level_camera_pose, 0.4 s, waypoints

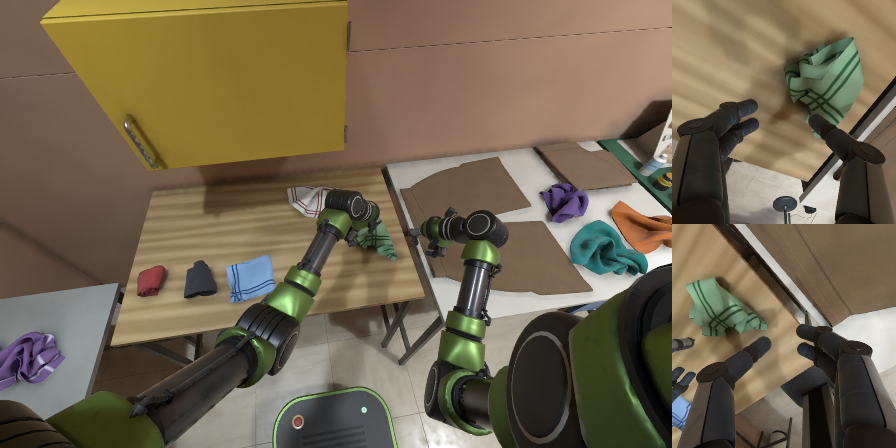R 261 742 447, -6 97 22, 87 16 -47, 28, tips 0 -23 146, 12 22 147, -12 22 147. L 79 769 502, -1 100 8, 86 -3 50, 55, tips 0 36 146, 12 -37 147, -12 -35 147. Base. Head -9 54. Camera 1654, 0 82 58, 100 0 0
R565686362494597522587516453028t500500500i500500500m500500500 L520692375499600508586497550055t500500500i500500500m500500500 B500500500 E500500

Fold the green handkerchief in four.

R565687361492597523587518453028 L525694378499600508589497546041t500491499i500506500m500507500
